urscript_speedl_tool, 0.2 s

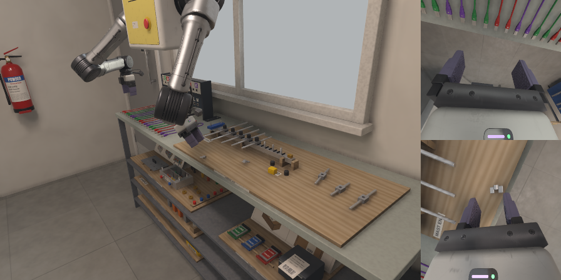R -87 455 1095, 51 83 -24, -40 -1 -92, 46. L -501 346 1653, 0 100 0, 61 0 -79, 94. Base. Camera 1337, -2 38 92, 100 6 0

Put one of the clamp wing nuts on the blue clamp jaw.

speedl(in_tool([-0.004, 0.050, 0.057, -0.06, 0.09, 0.18]), a=5) # right
rq_move(130) # right
speedl(in_tool([0.000, 0.000, 0.000, 0.00, 0.00, 0.00]), a=5) # left
rq_move(0) # left
set_base([0.000, 0.000, 0.00])
